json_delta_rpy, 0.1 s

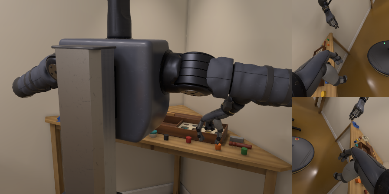R 357 -220 153, 0 0 -100, 18 98 0, 46, tips 15 16 125, 24 77 125, 6 77 126, -10 40 66, -21 39 60. L 367 215 194, 0 0 -100, -18 98 0, 46, tips 15 -16 124, 23 -77 126, 6 -77 125, -10 -40 66, -21 -39 60. Base. Camera -600 -396 550, 88 42 -24, 43 -90 1

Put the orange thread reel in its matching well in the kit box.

{"right": {"grip": 0.48}, "base": {"forward": 6.9, "left": 0.0, "turn_left": 0.0}}
